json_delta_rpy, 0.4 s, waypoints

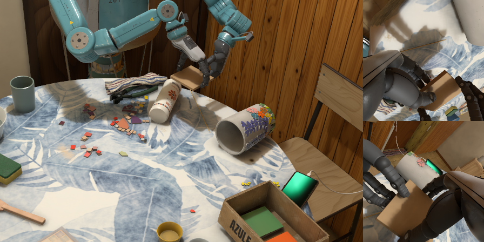R 549 27 908, 3 0 -100, 97 26 3, 95, tips 18 -13 122, 22 97 125, 3 97 125. L 533 75 900, 26 -97 0, 0 0 100, 19, tips 15 -30 125, 21 -65 125, 4 -64 125. Camera 1779 -902 1904, -64 47 -61, 55 83 7

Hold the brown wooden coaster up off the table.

{"right": {"position": {"x": -0.1, "y": 0.0, "z": 0.3}, "grip": 0.84, "thumb": {"thumb_x": -0.9, "thumb_y": 9.6, "thumb_z": 2.0}, "index": {"index_x": 0.1, "index_y": -5.6, "index_z": 1.0}, "middle": {"middle_x": -0.2, "middle_y": -7.8, "middle_z": 0.1}}, "left": {"position": {"x": 1.1, "y": -7.7, "z": 0.2}, "rotation": {"roll": 0.0, "pitch": 0.0, "yaw": 0.1}, "grip": 0.06, "thumb": {"thumb_x": -0.4, "thumb_y": -6.8, "thumb_z": 0.0}, "index": {"index_x": 0.0, "index_y": 7.7, "index_z": 0.0}, "middle": {"middle_x": 0.0, "middle_y": 8.1, "middle_z": 0.0}}}
